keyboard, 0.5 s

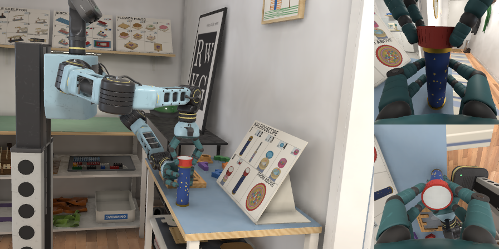R 11 343 1313, 0 100 0, -99 0 -15, 40, tips 19 -27 130, 19 29 131, -19 28 131, -19 -26 131. L 10 411 1315, 42 4 -91, -91 0 -42, 35, tips 18 26 130, 19 -25 130, -19 -25 130, -19 26 130. Camera 501, 1 17 99, 100 -5 0

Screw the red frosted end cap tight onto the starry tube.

R> f1 e55 x15 thumb 0 -4 1 index 0 6 3 middle 0 6 3 ring 0 -5 2 L> x15
